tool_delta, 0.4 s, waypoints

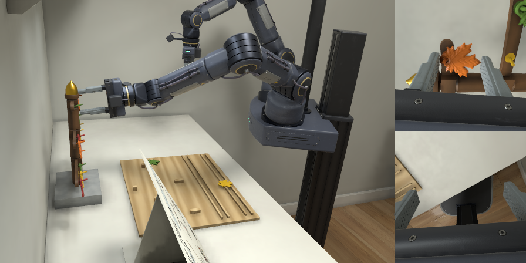R -16 305 1449, 0 100 0, 12 0 99, 110. L -325 313 1011, -95 11 -30, 10 99 4, 53. Base. Camera 591, 2 36 93, 100 -6 0

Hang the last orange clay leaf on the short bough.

R500500500500500500500 L500500500500500500515 B500500500
